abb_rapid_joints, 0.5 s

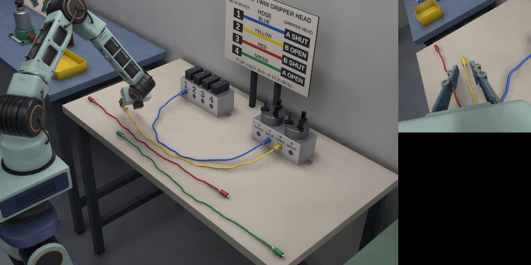R joints -36 58 -32 106 -70 -63 -144, 556 281 61, 24 71 -66, 95 -33 0, 36. Torso joints 439. Base. Camera -407 -1231 1156, 54 62 -57, 75 -66 0
MoveAbsJ [-36.0,58.0,-32.2,106.4,-69.8,-63.2,-143.5], vmax, fine, tool0;
g_MoveTo 35.5;
Set_torso [438.7];
Set_base [0.0,0.0,0.0];

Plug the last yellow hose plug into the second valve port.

MoveAbsJ [-36.3,60.2,-30.9,103.7,-68.6,-62.0,-143.1], vmax, fine, tool0;
g_MoveTo 27.5;
Set_base [0.1,0.0,0.0];
